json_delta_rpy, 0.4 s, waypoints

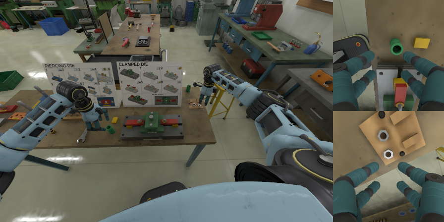R 547 -413 71, -6 -6 -100, 71 -70 0, 29, tips 19 -22 131, 19 22 131, -19 22 131, -19 -23 131. L 506 210 134, 1 -1 -100, 97 -26 1, 44, tips 19 30 130, 19 -30 131, -19 -30 131, -19 30 130. Base. Camera 127 -22 623, 59 -18 -79, -28 -96 0

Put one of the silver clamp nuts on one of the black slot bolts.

{"right": {"position": {"x": 1.7, "y": 2.2, "z": -49.7}, "thumb": {"thumb_x": 0.0, "thumb_y": -0.4, "thumb_z": -0.7}, "index": {"index_x": 0.0, "index_y": 0.5, "index_z": -0.3}, "middle": {"middle_x": 0.0, "middle_y": 0.3, "middle_z": 0.1}, "ring": {"ring_x": 0.0, "ring_y": -0.4, "ring_z": 0.1}}, "left": {"position": {"x": 0.0, "y": 0.2, "z": -0.1}, "thumb": {"thumb_x": 0.0, "thumb_y": -0.3, "thumb_z": 0.0}, "index": {"index_x": 0.0, "index_y": -0.5, "index_z": 0.0}, "middle": {"middle_x": 0.0, "middle_y": 0.2, "middle_z": 0.1}, "ring": {"ring_x": 0.0, "ring_y": -0.1, "ring_z": 0.0}}, "base": {"forward": 0.0, "left": -0.1, "turn_left": 0.0}}
